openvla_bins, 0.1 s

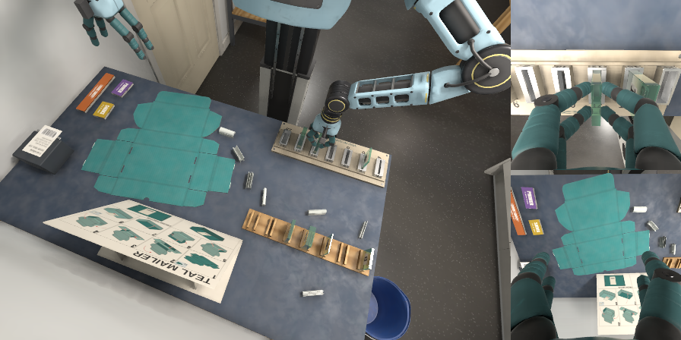R -331 -316 612, -2 43 90, 94 32 -14, 112, tips 19 -66 131, 19 66 131, -19 66 131, -19 -66 131. L 230 -106 884, -1 44 90, -94 -32 15, 8, tips 19 13 130, 19 -12 131, -19 -12 131, -19 13 131. Base. Camera 830, 2 -43 -90

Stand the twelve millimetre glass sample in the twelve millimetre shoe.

128 128 128 128 128 128 255 128 128 128 128 128 128 128 128 128 128 128 128 128 128 128 128 128 128 37 128 130 128 128 126 128 128 125 128 128 130 128 128 128 128
